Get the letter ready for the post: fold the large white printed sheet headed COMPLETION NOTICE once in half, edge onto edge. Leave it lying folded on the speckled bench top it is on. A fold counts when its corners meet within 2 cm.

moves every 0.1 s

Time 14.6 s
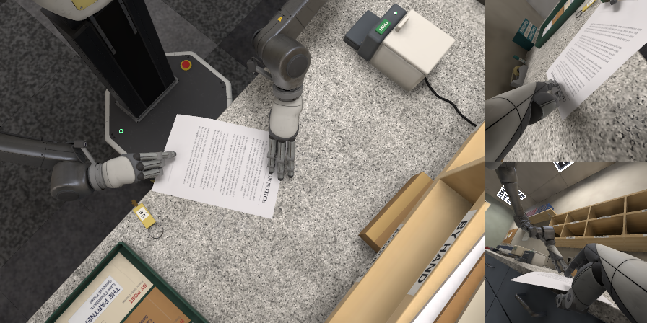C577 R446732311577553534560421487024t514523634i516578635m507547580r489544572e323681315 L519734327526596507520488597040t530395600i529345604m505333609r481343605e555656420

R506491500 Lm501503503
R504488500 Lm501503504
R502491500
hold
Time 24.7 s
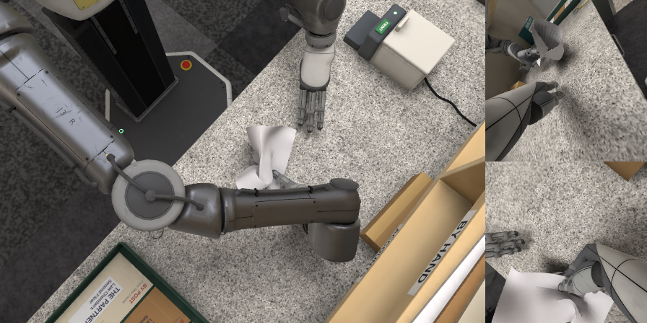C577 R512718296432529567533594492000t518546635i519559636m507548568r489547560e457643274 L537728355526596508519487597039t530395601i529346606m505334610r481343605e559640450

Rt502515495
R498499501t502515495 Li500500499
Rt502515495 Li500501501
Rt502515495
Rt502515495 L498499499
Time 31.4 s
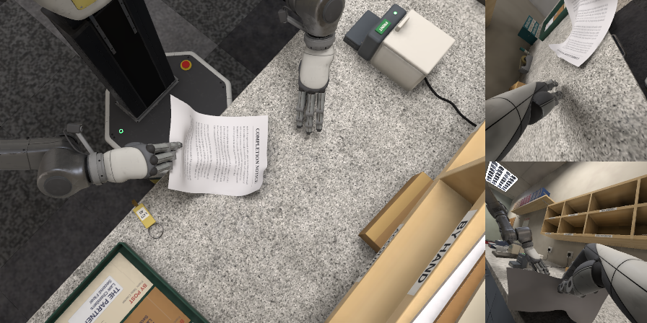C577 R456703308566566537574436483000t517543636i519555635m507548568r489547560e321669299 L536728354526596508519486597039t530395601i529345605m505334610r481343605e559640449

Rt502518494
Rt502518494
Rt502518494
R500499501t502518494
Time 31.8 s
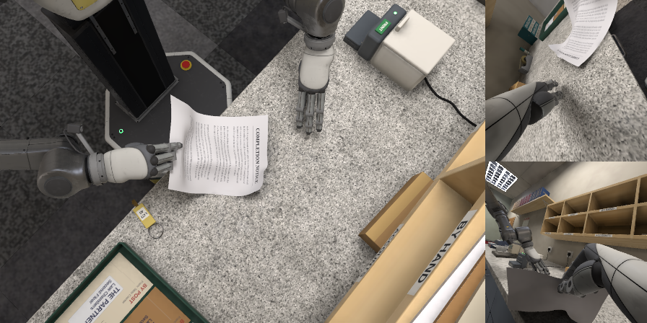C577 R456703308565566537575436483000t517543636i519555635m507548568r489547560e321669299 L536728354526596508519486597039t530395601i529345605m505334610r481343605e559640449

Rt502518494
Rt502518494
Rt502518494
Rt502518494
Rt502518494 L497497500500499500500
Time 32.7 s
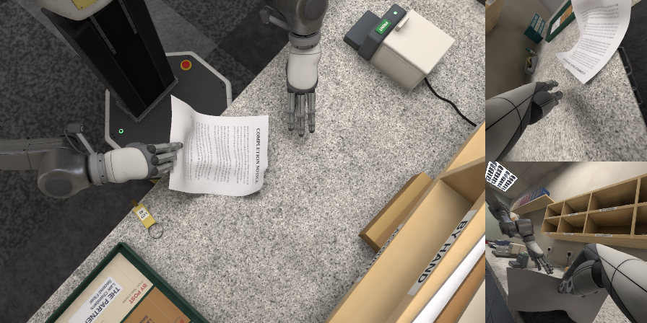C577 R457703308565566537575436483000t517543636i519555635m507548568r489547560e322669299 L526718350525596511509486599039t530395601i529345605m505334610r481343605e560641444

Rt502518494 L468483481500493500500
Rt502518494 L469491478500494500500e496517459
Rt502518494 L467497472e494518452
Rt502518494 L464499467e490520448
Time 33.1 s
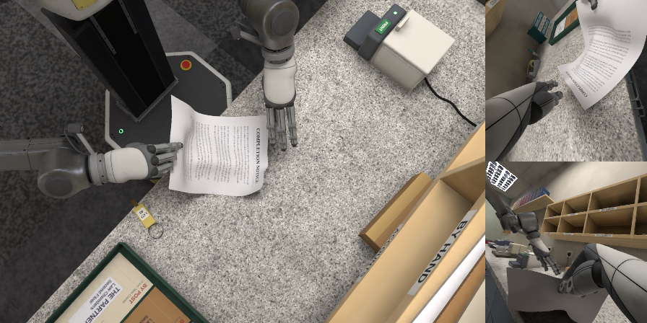C577 R457703308565566537575436483000t517543636i519555635m507548568r489547560e322669299 L513715339524596513502486599039t530395601i529345605m505334610r481343605e558649428

Rt502518494 L462500465e486520447
Rt502518494 L463501466e483517449
Rt502518494 L469502471
Rt502518494 L477502478
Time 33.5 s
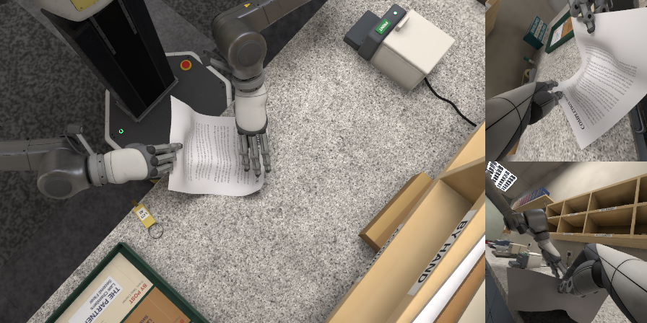C577 R456703308565566537575436482000t517543636i519555635m507548568r489547560e321669299 L499716325524596513503486599039t530395601i529345605m505334610r481343605e552656407

Rt502518494 L488506486
Rt502518494 L499511492
Rt502518494 L506517494
Rt502518494 L510521493
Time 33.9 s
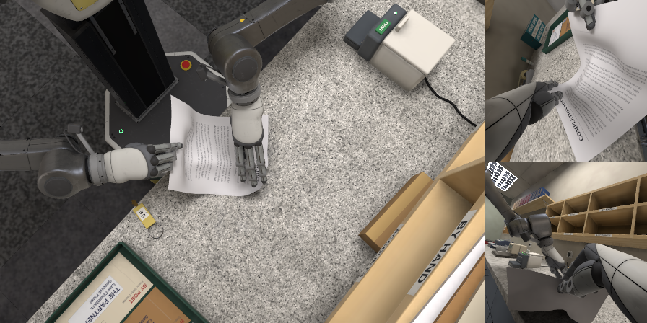C577 R457703308565566537575436482000t517543636i519555635m507548568r489547560e322669299 L499722321524596513503486599039t530395601i529345605m505334610r481343605e549659402

Rt502518494 L510521492
Rt502518494 L508518492e497504499
Rt502518494 L507516494e497503498
Rt502518494 L506514495
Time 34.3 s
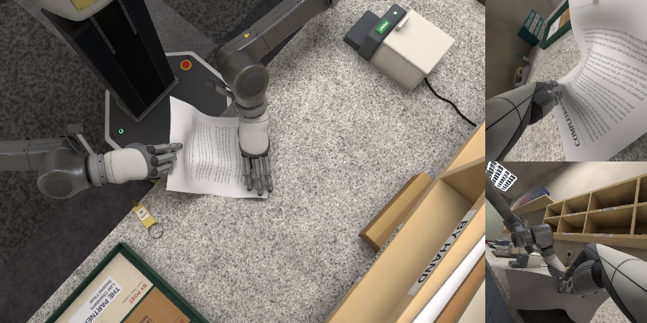C577 R456703308565566537575436482000t517543636i519555635m507548568r489547560e321669299 L502730317524596513503486599039t530395601i529345605m505334610r481343605e548661402

Rt502518494 L504513498
R500499502t502518494 L503511499
Rt502518494 L501507500
Rt502518494 L500500501
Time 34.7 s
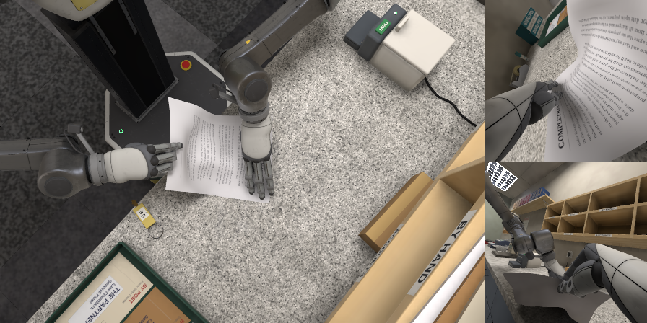C577 R457703308565566537575436483000t517543636i519555635m507548568r489547560e322669299 L503733316524596512503487599040t530395601i529345605m505334609r481343605e546664403

Rt502518494 L500490501
Rt502518494 L500480502
Rt502518494 L500474505
Rt502518494 L500473510e510484501
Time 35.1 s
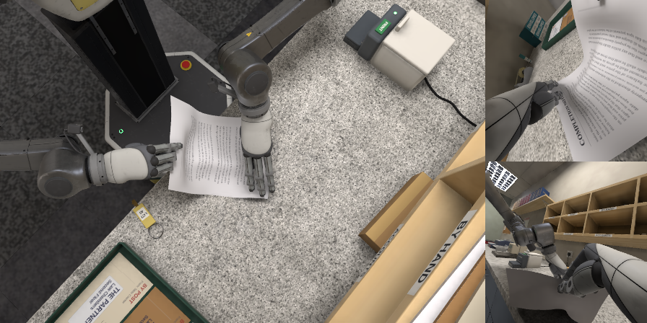C577 R457703308565566537575436482000t517543636i519555635m507548568r489547560e321669299 L503725317524596512503487599040t530395601i529345605m505334610r481343605e548661403

Rt502518494 L501475520
Rt502518494 L501477529
Rt502518494 L501485533
Rt502518494 L501494534
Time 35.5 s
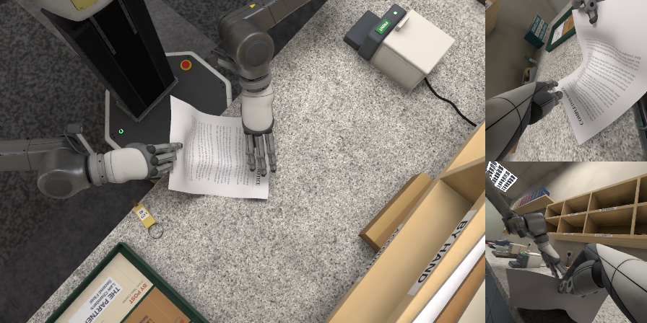C577 R457703308565566537575436482000t517543636i519555635m507548568r489547560e321669299 L503718329524596512503487599040t530395601i529345605m505334610r481343605e553656410

Rt502518494 L500504534
Rt502518494 L499509532
Rt502518494 L499507521
Rt502518494
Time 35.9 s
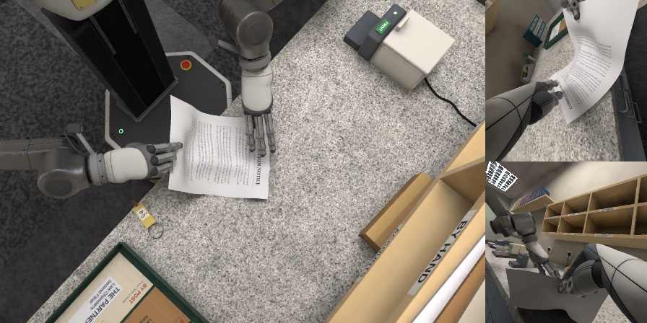C577 R457703308565566537575436483000t517543636i519555635m507548568r489547560e321669299 L503720339524596512503487599040t530395601i529345605m505334610r481343605e553658421

Rt502518494 L500500502
Rt502518494
Rt502518494
Rt502518494
Rt502518494 L500499502
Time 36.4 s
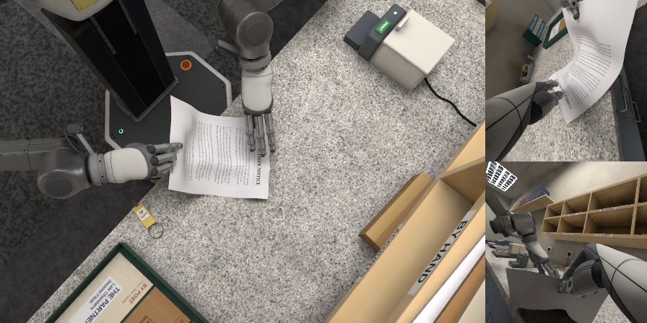C577 R457703308565566537575436483000t517543636i519555635m507548568r489547560e322669299 L503720339524596513503486599040t530395601i529345605m505334610r481343605e553658421

Rt502518494 L501499502
Rt502518494 L501500502
Rt502518494
Rt502518494
Rt502518494
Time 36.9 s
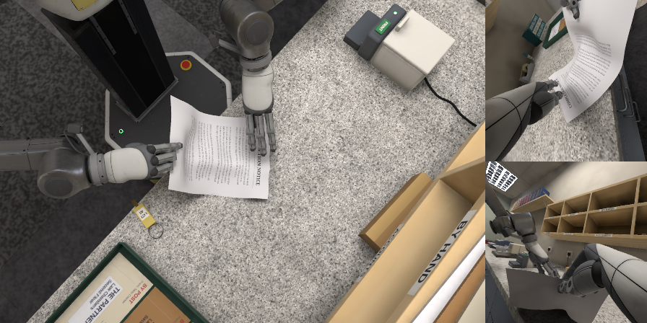C577 R457703308565566537575436482000t517543636i519555635m507548568r489547560e321669299 L504720339524596513503486599040t530395601i529345605m505334610r481343605e554658421

R499504502498500499500t502518494 L500498501
R497515504495500497500t502518494 L501497499500501500500e503493496
R495523505493501496500t502518494 L502496497500502500500
R494525505493501496500t502518494 L502495496500503500500
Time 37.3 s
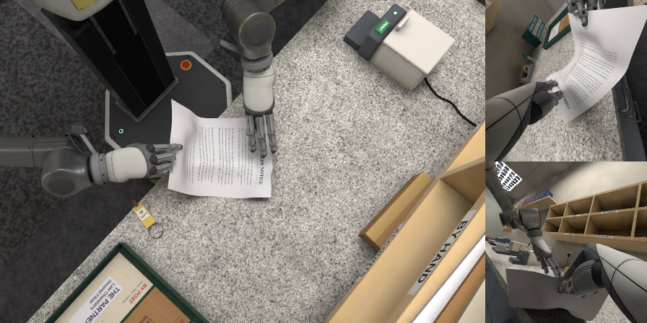C577 R455710309569565532572432487000t517543636i519555635m507548568r489547560e321673305 L504719338525596512505486599040t530395601i529345605m505334610r481343605e554656420

R494524505493501496500t502518494e501517528 L502495496500503500500
R493523505494501496500t502518494e501515527 L502496497500503500500
R493522504496501496500t502518494 L502496497500503500500
R492520503498500496500t502518494 L501495496499503500500
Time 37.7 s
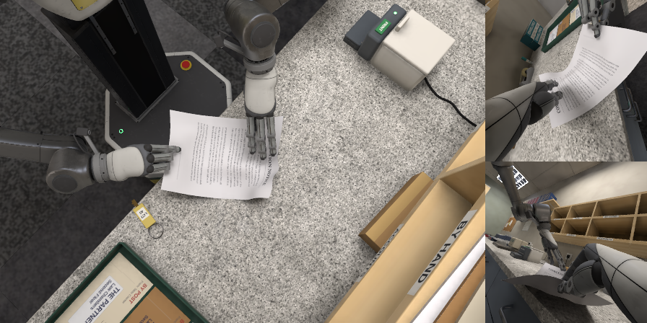C577 R453719310573563526567426491000t517543636i519555635m507548568r489547560e321679316 L505718336525596511509486599040t530395601i529345605m505334610r481343605e556653419

R491519502499500497500t502518494 L501495496499503500500
R490518502499500497500t502518494 L502496496500503500500
R491514502499500497500t502518494 L501496497500502500500
R495507502t502518494 L500497499500501500500
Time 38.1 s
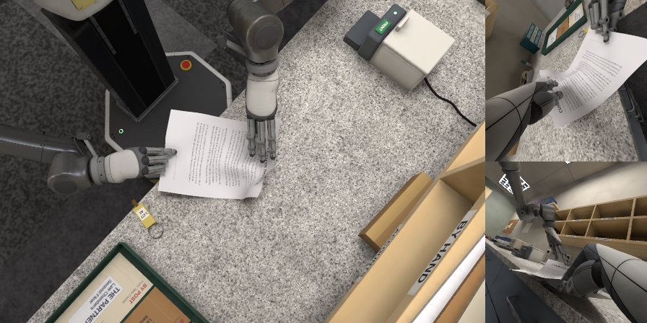C577 R449726310576560526564423491000t517543636i519555635m507548568r489547560e322681321 L506716334526596510513486598040t530395601i529345605m505334610r481343605e556651418

Rt502518494
Rt502518494
Rt502518494
Rt502518494
Rt502518494
Rt502518494 L497500500
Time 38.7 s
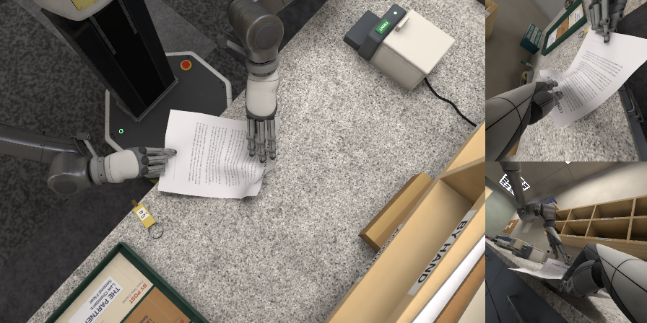C577 R449726310576560526564423492000t517543636i519555635m507548568r489547560e322681321 L506716334526596510513486598040t530395601i529345605m505334610r481343605e557651418

Rt502518494 L484502497
Rt502518494 L469504493
Rt502518494 L464507491
Rt502518494 L466509491
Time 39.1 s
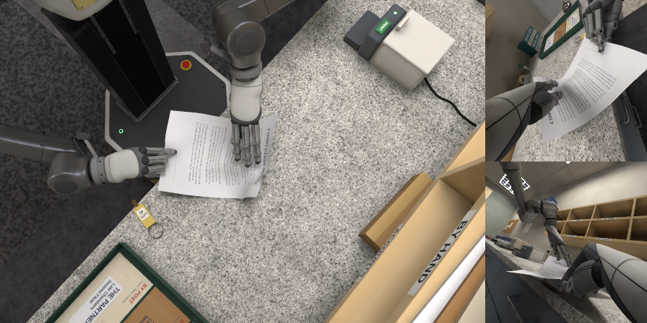C577 R449726310576560526564423492000t517543636i519555635m507548568r489547560e322681321 L496718331526596510513486598040t530395601i529345605m505334610r481343605e552658410

Rt502518494 L471512491e483517477
Rt502518494 L475514491
Rt502518494 L479518491
Rt502518494 L483520492
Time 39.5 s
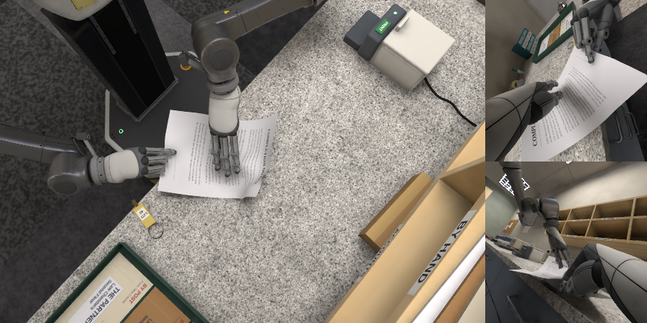C577 R449726310576560526564423492000t517543636i519555635m507548568r489547560e322681321 L485724327526596510513486598040t530395601i529345605m505334610r481343605e545665401

Rt502518494 L491518495
Rt502518494 L500514498
Rt502518494 L510509498
Rt502518494 L517506498
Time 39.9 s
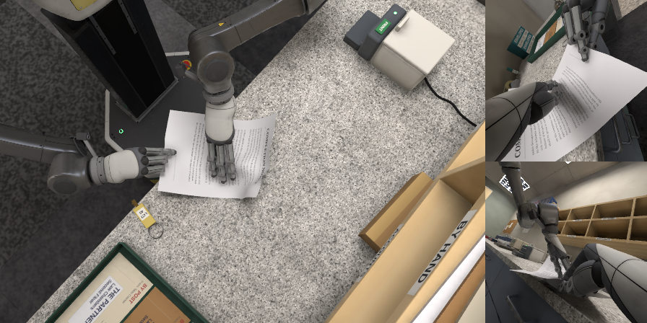C577 R449726310576560526564423492000t517543636i519555635m507548568r489547560e322681321 L484731325526596510513486598040t530395601i529345605m505334610r481343605e542668401

Rt502518494 L521502498e510490506
Rt502518494 L520500498
Rt502518494 L521499499
R500499501t502518494 L521499500
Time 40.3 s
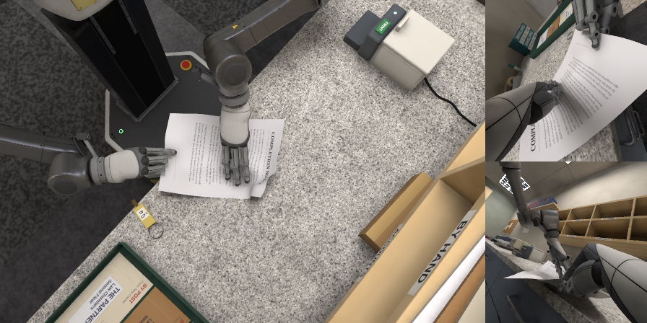C577 R449726310576560526564423492000t517543636i519555635m507548568r489547560e322681321 L493732323526596510513486598040t530395601i529345605m505334610r481343605e546665404

Rt502518494 L521499503
Rt502518494 L520499504
Rt502518494 L519499506
Rt502518494 L519500508
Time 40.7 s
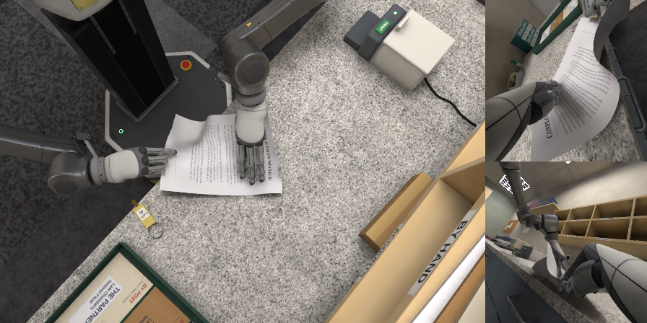C577 R449726310576560526564423492000t517543636i519555635m507548568r489547560e322681321 L501732325526596510513486598040t530395601i529345605m505334610r481343605e550661409

Rt502518494 L518500510e509490514
Rt502518494 L518499511
Rt502518494 L518499511
Rt502518494 L518500512
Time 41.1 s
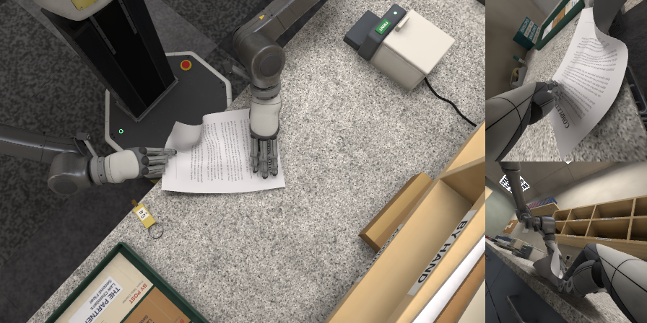C577 R449726310576560526564423492000t517543636i519555635m507548568r489547560e322681321 L509732329526596510513486598040t530395601i529345605m505334610r481343605e553657415

Rt502518494 L517500513
Rt502518494 L517500513
Rt502518494 L513500511
Rt502518494 L510500508
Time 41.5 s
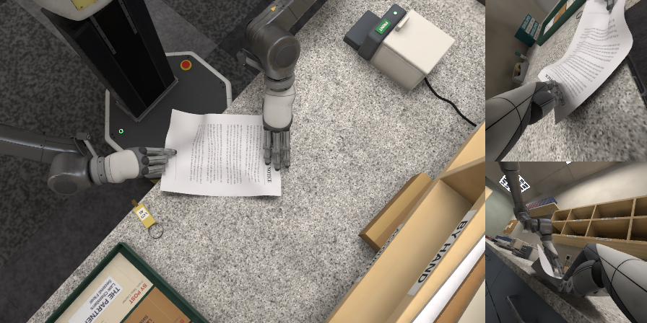C577 R449726310576560526564423492000t517543636i519555635m507548568r489547560e322681321 L516732333526596510513486598040t530395601i529345605m505334610r481343605e555655423

Rt502518494 L506503505
Rt502518494 L503506503
Rt502518494 L501505502
Rt502518494
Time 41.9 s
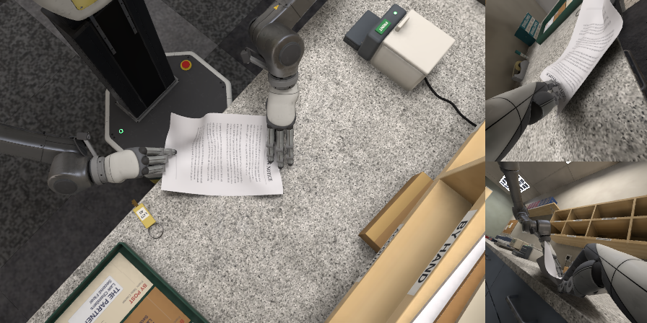C577 R449726310576560526564423492000t517543636i519555635m507548568r489547560e322681321 L518734335526596510513487598040t530395601i529344604m505334609r481343605e555655425

Rt502518494 Li499501501
Rt502518494 Lm500501501
Rt502518494
Rt502518494 Lm500501502
R500499501t502518494
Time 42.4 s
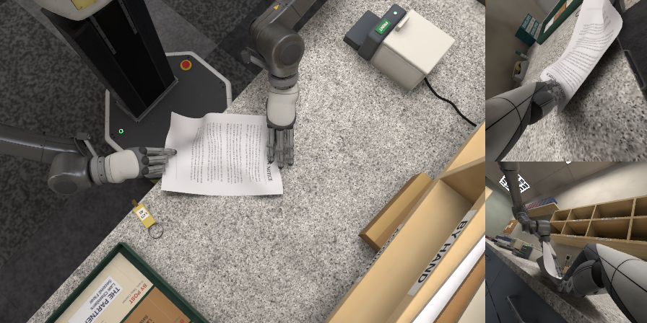C577 R449726310576560526564423492000t517543636i519555635m507548568r489547560e322681321 L518734335526596509513487598040t530395601i529344604m505334609r481343605e555655425

R503491500499499502500t502518494 Li499502502
R506483500498498504500t502518494
R508478500498498505500t502518494 Lm500501500
R509478500498498506500t502518494 Li500501501
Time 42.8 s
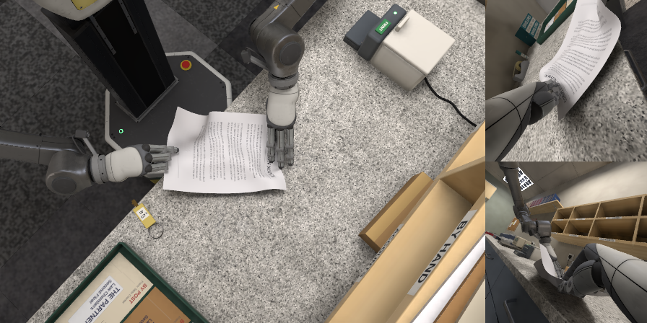C577 R452720310571565526568427495000t517543636i519555636m507548568r489547560e321679316 L518734335526596509513487598039t530395601i528346605m504334609r481343605e555655425

R511478499499498507500t502518494 Lm501502502
R513477500500499509500t502518494 Li501501501
R515477500501499510500t502517494
R515478500501499510500t502517494
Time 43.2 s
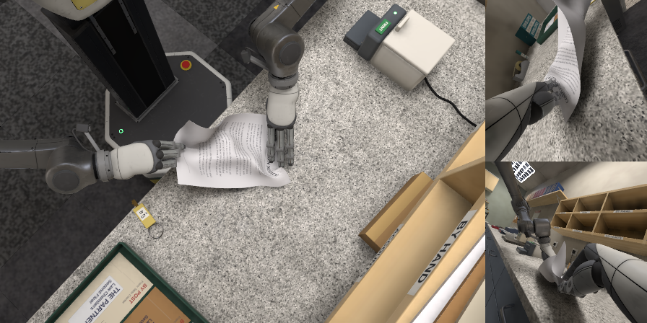C577 R457711310561574528578437496000t517543636i519555636m507548568r489547560e323672300 L518734335526596509513487598039t530395601i528346605m504334610r481343605e555655425

R516478500501499510500t502517494 Li501500501
R516478500501500510500t502517495
R511485500500500507500t502517495
Rt502517494 Lm502502501
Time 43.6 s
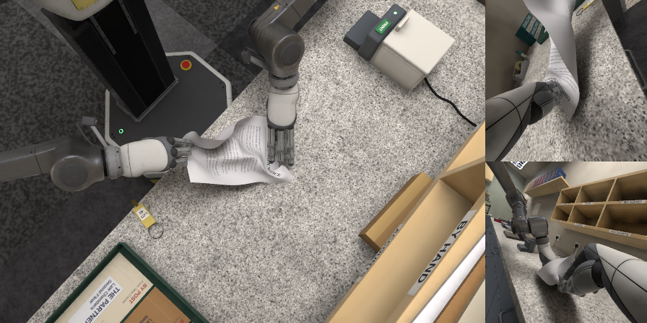C577 R462704309552581528585447496000t517544636i519556636m507548568r489547560e331664283 L518734334525596509513487598040t530395601i529345605m504334610r481343605e555655425

Rt502517494
Rt502517494
Rt502517494
Rt502517494 Li501501501m502500501
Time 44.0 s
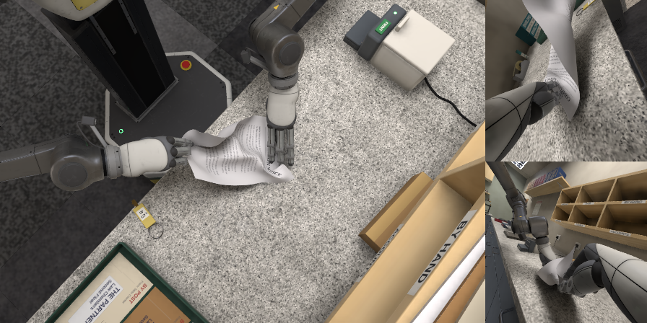C577 R462704310552581528585447496000t517544636i519556636m507548568r489547560e331664282 L518734335525596509513487598039t530395601i529345605m504335610r481343605e555655425

Rt502517494
Rt502517494 Li501502501
Rt502517494 Lm502502502
Rt502517494
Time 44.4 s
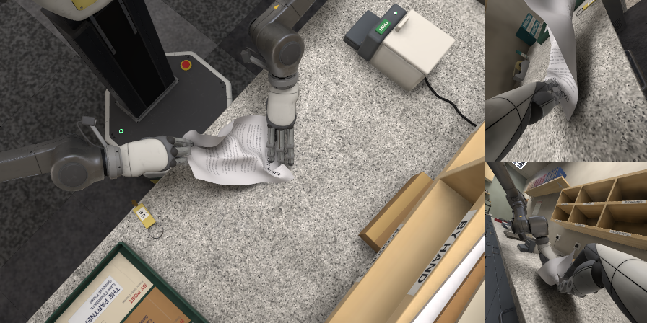C577 R462704310552581528585447496000t517544636i519556636m507548568r489547560e331664282 L518734335525596509513487598039t530395601i529346605m505335610r481343605e555655425

Rt502517494 Lm502501502
Rt502517494 Lm502502503
Rt502517494 Lm502501502
Rt502517494 Lm502501501
Rt502517494 Li500500501m502502502
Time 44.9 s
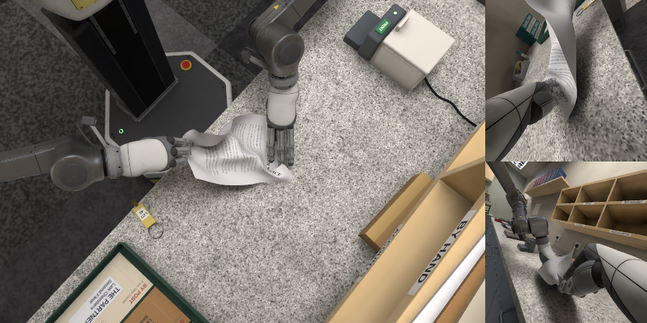C577 R462704310552581528585447496000t517544636i519556636m507548568r489547560e331664282 L518734335525596509513487598039t530395601i529346605m505334610r481343605e555655425

Rt502517494 Li500499500
Rt502517494 Lm502501501
Rt502517494
Rt502517494 Lm502502502
Rt502517494 Lm502502502
Rt502517494
R493501502500500495500t502517494 Li500501500
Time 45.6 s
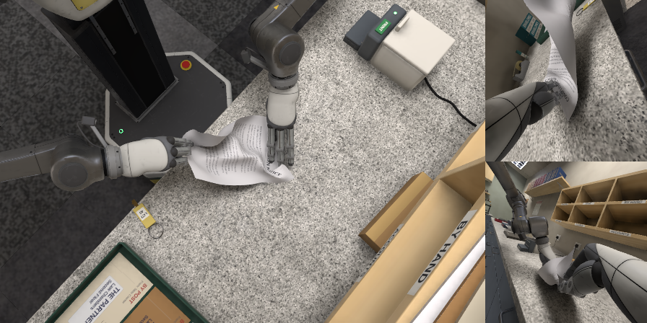C577 R462704309553580528584446496000t517544636i519556636m507548568r489547560e331664282 L518734335525596509513487598040t530395601i529345605m505334610r481343605e555655425

R485502502500500489500t502517494
R480503503499500486500t502517494
R480503502499500486500t502517495 L499499502
R487502502499500491500t502517495 L500492505e504491498
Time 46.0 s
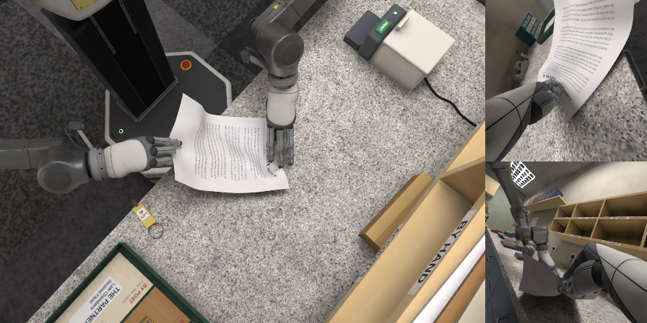C577 R455705310566569528573432497000t517544636i519556636m507548568r489547560e321670300 L517733335525596509513487598039t530395601i529346604m506335610r481343605e555655425

R496501501500500496500t502517494 L501483509i500499500e507485502
Rt502517494 L505473513m499500500e510478509
R500500501t502517494 L508467517m499499499e511474515
Rt502517494 L510467523m499499499e511471522
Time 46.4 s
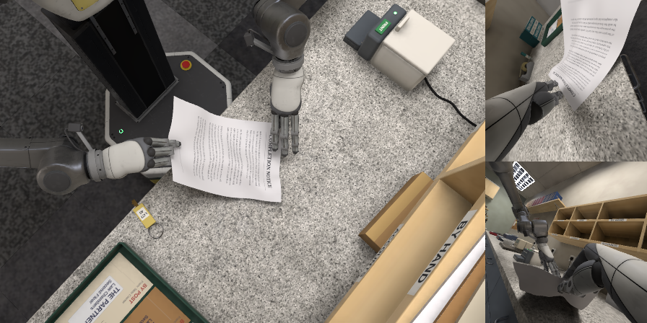C577 R455705310567568528572430497000t517543636i519556636m507548568r489547560e320671303 L520722341526596510513487598039t530395601i529345604m506335611r481343605e559647429

Rt502517494 L513470528m499499499
Rt502517494 L517478533
Rt502517494 L520485537
Rt502517494 L524491544
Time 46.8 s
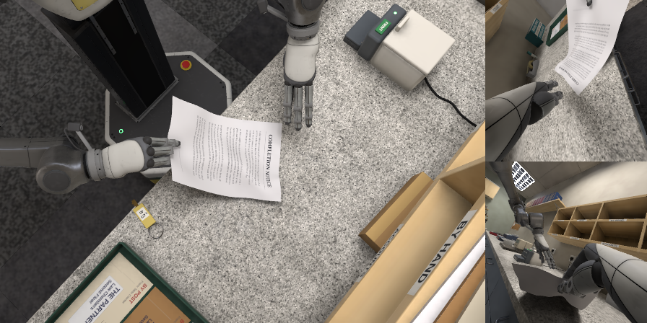C577 R455705310567568528572430497000t517543636i519555636m507548568r489547560e320671303 L527714355526596509513487598040t530395601i529345604m505334610r481343605e561636444

Rt502517494 L525494546
Rt502517494 L517497532
Rt502517495 L506499513
Rt502517495 L501500501
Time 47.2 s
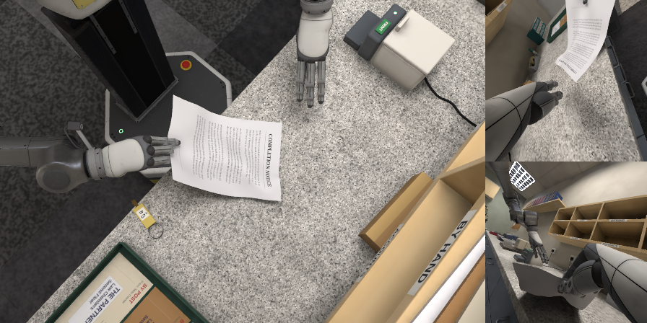C577 R455705310567568528572430497000t517543636i519556636m507548568r489547560e320671303 L533713366525596509513487598040t530395601i529345604m505334610r481343605e559628460

Rt502517494
Rt502517494
Rt502517494
Rt502517494
